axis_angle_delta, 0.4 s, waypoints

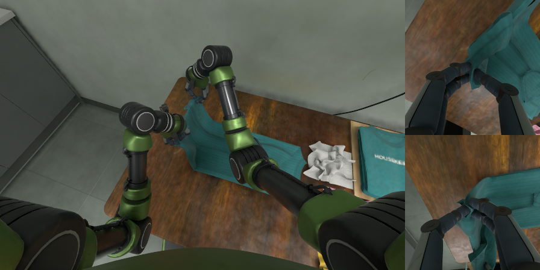R 625 19 172, 0 0 -100, -42 -91 0, 0, tips 0 -13 143, 12 1 146, -12 3 146. L 431 91 172, 16 -3 -99, 29 -95 7, 0, tips 0 8 145, 12 -10 147, -12 -9 147. Base. Head 0 60. Camera 100 0 778, 50 0 -87, 0 -100 0

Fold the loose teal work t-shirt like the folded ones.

right position: -0.3 -0.9 0.5; rotation: -0.68 0.73 -0.09 0.2; thumb: 0.0 2.5 -1.4; index: 0.0 -2.2 -1.3; middle: 0.0 -2.1 -1.2
left position: -0.3 -0.9 0.5; rotation: -0.69 -0.42 0.59 0.6; gripper: 0.0; thumb: 0.0 -2.9 -1.8; index: 0.0 2.3 -1.2; middle: 0.0 2.5 -1.3
base: 0.0 0.0 0.0
head: 0.2 0.0
